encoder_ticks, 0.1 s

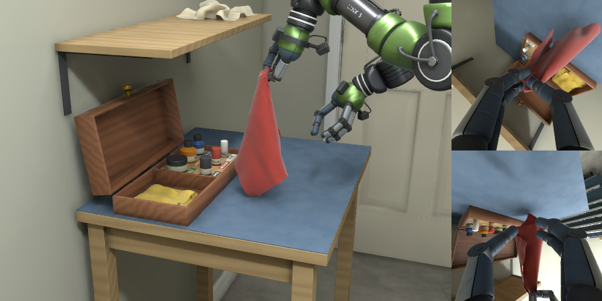R joints -43 -43 108 -69 -37 -31, 289 -98 128, 47 56 -69, -76 65 0, 28, tips 0 -23 146, 12 22 146, -12 22 147. L joints -36 -16 131 -19 -107 -35, 394 29 295, 50 -43 -75, -16 81 -57, 0, tips 0 3 144, 12 -2 146, -12 -2 146. Torso joints 839. Base. Camera 92 1270 559, 30 -90 -33, -95 -31 0
1564,1562,3276,1258,1624,1692,28,0,-23,146,12,22,146,-12,22,147,1643,1871,3539,1827,826,1646,0,0,3,144,12,-2,146,-12,-2,146,839,0,0,2048

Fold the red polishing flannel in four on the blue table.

1440,1582,3261,1262,1529,1745,29,0,-23,146,12,23,146,-12,23,146,1643,1871,3539,1827,826,1647,0,0,-21,128,12,19,133,-12,21,133,839,0,0,2048
